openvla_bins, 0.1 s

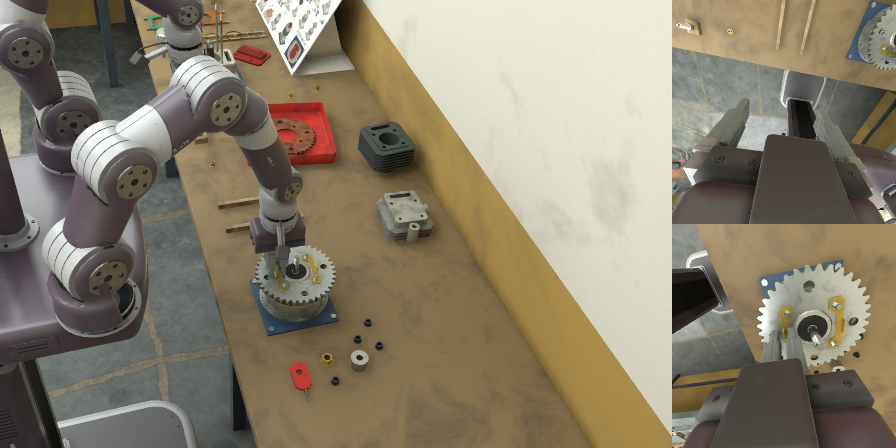R -117 84 1470, -9 72 69, 95 -16 29, 12. L -288 -224 1484, -8 71 70, 32 68 -66, 94. Base. Camera 1199, 9 -72 -69

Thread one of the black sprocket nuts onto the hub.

136 119 116 128 124 124 32 128 128 128 128 128 128 255 128 128 128
